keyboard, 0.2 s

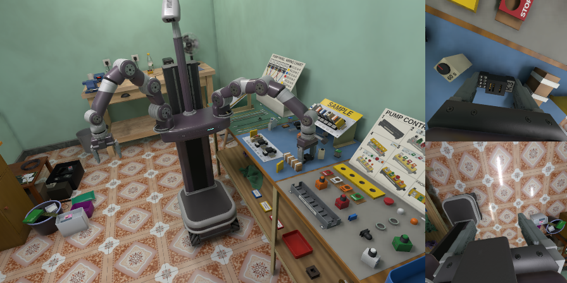R -589 635 1011, 0 100 0, -95 0 -32, 94. L 411 754 1033, 3 100 -3, -88 2 -47, 71. Base. Camera 776, -5 51 86, 99 10 0

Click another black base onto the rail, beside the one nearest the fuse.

L> a9 r26 w7 x10
